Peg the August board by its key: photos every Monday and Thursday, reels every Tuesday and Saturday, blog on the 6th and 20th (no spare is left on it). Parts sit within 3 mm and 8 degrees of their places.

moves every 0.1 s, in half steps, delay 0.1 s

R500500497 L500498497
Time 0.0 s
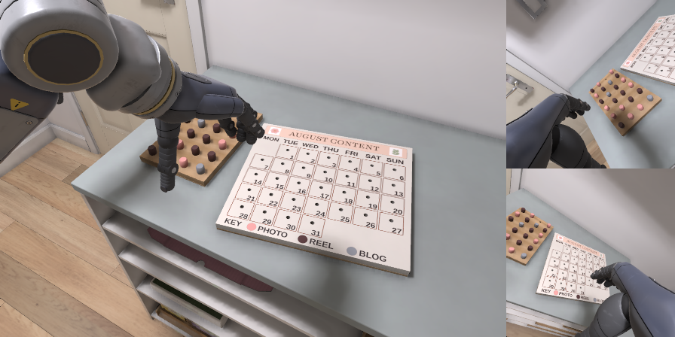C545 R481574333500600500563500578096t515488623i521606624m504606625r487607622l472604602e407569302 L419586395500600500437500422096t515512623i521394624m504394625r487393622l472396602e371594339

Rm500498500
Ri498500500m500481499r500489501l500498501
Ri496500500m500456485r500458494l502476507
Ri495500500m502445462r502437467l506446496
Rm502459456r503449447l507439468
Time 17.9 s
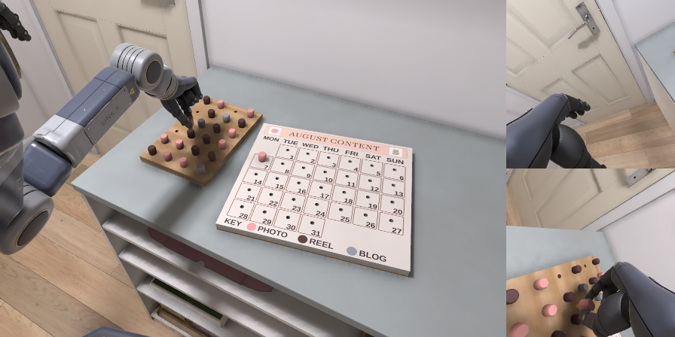C545 R461626416530595502494500600006t515532624i516560625m507545563r490541557l478541552e415595323 L363586433500600500478500402096t515512623i521394624m504394625r487393622l472396602e343594362

R587502429500492500500r500501499l500501499e544522475
R587504429500492500500e542518481
R585504430500490500500e538512488
R575506437500492500500e530506495
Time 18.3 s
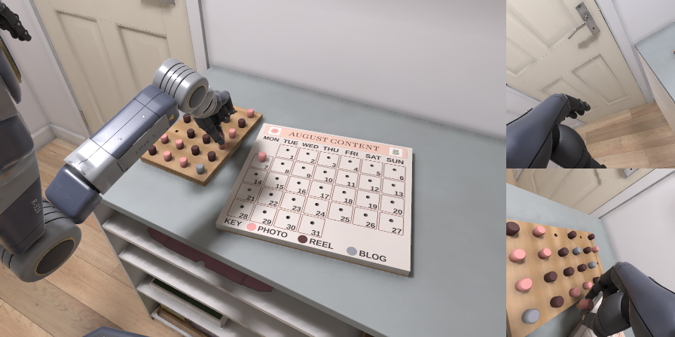C545 R480627401530595504487500599006t515532624i516560625m507545563r490542556l478542551e424599318 L363586433500600500478500402096t515512623i521394624m504394625r487393622l472396602e344594362

R564510446500494500500
R550510456500494500500
R536506468
R520502483
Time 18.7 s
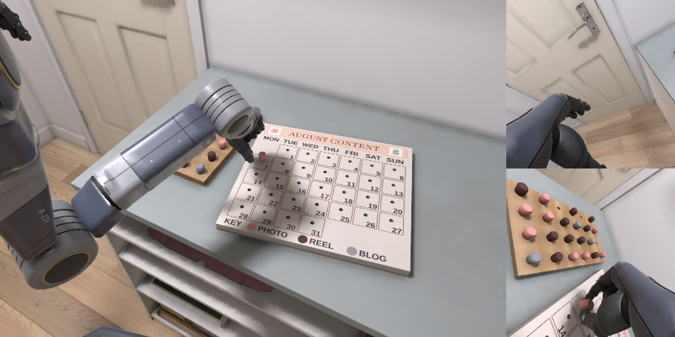C545 R493629391529595506482499598006t515532624i516560625m507545563r490542556l478542551e429600318 L363586433500600500478500402096t515512623i521394624m504394625r487393622l472396602e343594362

hold
R499500498
hold
hold
hold
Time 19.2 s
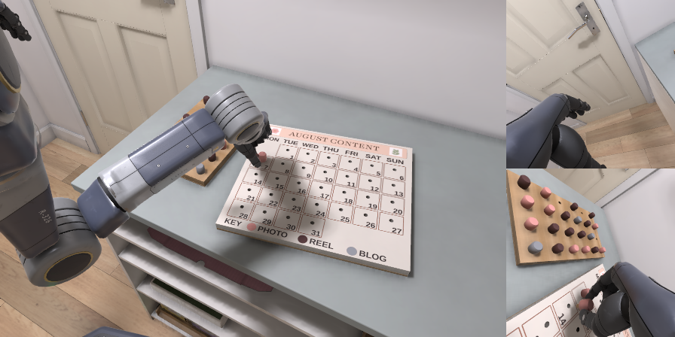C545 R495629389529595506482499598006t515532624i516560625m507545563r490542556l478542551e429600319 L363586433500600500478500402096t515512623i521394624m504394625r487393622l472396602e343594362

hold
R496498498
hold
R499498498500498500500
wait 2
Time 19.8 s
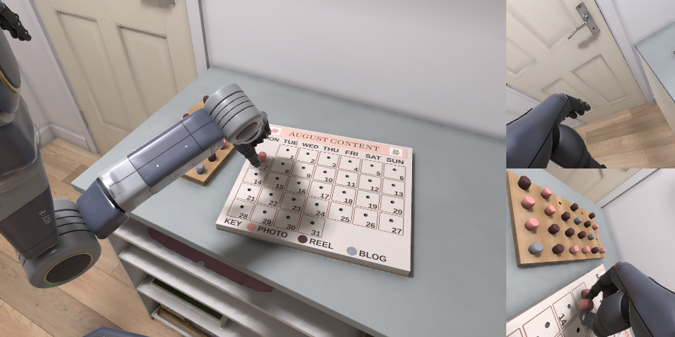C545 R495629389529596506481500598006t515532624i516560625m507545563r490542556l478542551e429600319 L363586433500600500478500402096t515512623i521394624m504394625r487393622l472396602e343594362

R502518499
R503534500
R500532500
R499522498
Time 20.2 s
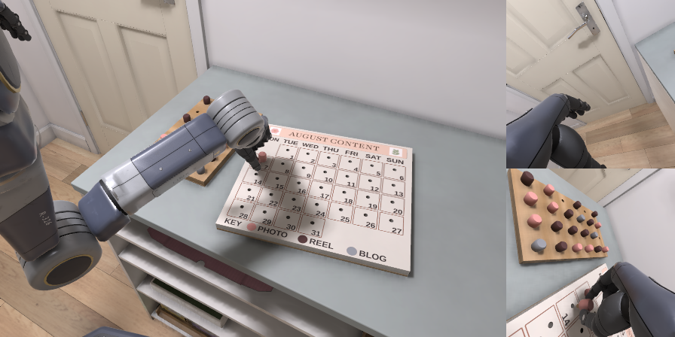C545 R495634390529596506481500598006t515532624i516560625m507545563r490542556l478542551e430601316 L363586433500600500478500402096t515512623i521394624m504394625r487393622l472396602e343594362

R499522498
R499524498e499500496
R499514498
R499504498
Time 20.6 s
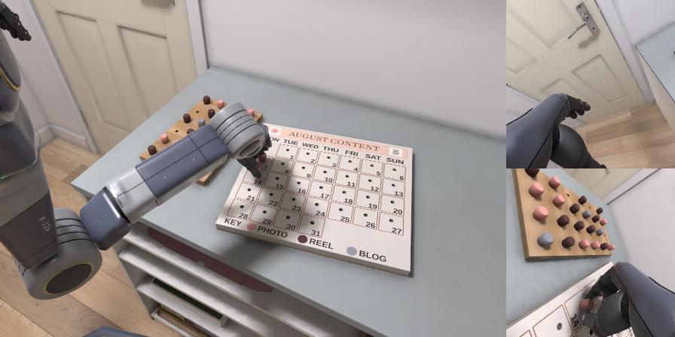C545 R495638390529596506481499598006t515531624i516559625m507545563r490542556l478542551e430601315 L363585433500600500478500402096t515512623i521394624m504394625r487393622l472396602e343594362

hold
hold
R499502498t500508498i501492498
Rt500499500i500499500
R500500497t500498500i500501500
